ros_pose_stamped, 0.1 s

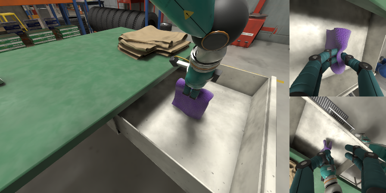R 370 -300 970, 10 6 -99, -100 1 -10, 36, tips 0 -27 145, 12 26 147, -12 26 147. L 481 -167 798, 40 -26 -88, 66 -58 47, 4, tips 0 16 146, 12 -6 147, -12 -5 146. Base. Head 0 43. Camera 191 0 1038, 73 0 -68, 0 -100 0
right_pose: {position: {x: 0.3699, y: -0.3001, z: 0.9698}, orientation: {x: -0.702, y: 0.710, z: -0.014, w: 0.055}}
right_gripper: {position: 0.0360}
right_thumb: {thumb_x: 0.0000, thumb_y: -0.0269, thumb_z: 0.1452}
right_index: {index_x: 0.0115, index_y: 0.0262, index_z: 0.1466}
right_middle: {middle_x: -0.0115, middle_y: 0.0261, middle_z: 0.1468}
left_pose: {position: {x: 0.4815, y: -0.1675, z: 0.7979}, orientation: {x: 0.880, y: 0.406, z: 0.134, w: 0.208}}
left_gripper: {position: 0.0037}
left_thumb: {thumb_x: 0.0000, thumb_y: 0.0155, thumb_z: 0.1464}
left_index: {index_x: 0.0115, index_y: -0.0056, index_z: 0.1469}
left_middle: {middle_x: -0.0115, middle_y: -0.0050, middle_z: 0.1464}
base: {forward: 0.0000, left: 0.0000, turn_left: 0.000}
head: {pan: 0.000, tilt: 0.749}

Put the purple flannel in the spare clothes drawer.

right_pose: {position: {x: 0.3700, y: -0.3002, z: 0.9697}, orientation: {x: -0.702, y: 0.710, z: -0.014, w: 0.055}}
right_gripper: {position: 0.0363}
right_thumb: {thumb_x: 0.0000, thumb_y: -0.0270, thumb_z: 0.1452}
right_index: {index_x: 0.0115, index_y: 0.0267, index_z: 0.1462}
right_middle: {middle_x: -0.0115, middle_y: 0.0268, middle_z: 0.1467}
left_pose: {position: {x: 0.4691, y: -0.1561, z: 0.7857}, orientation: {x: 0.879, y: 0.406, z: 0.135, w: 0.209}}
left_gripper: {position: 0.0000}
left_thumb: {thumb_x: 0.0000, thumb_y: -0.0115, thumb_z: 0.1328}
left_index: {index_x: 0.0115, index_y: 0.0144, index_z: 0.1367}
left_middle: {middle_x: -0.0115, middle_y: 0.0134, middle_z: 0.1367}
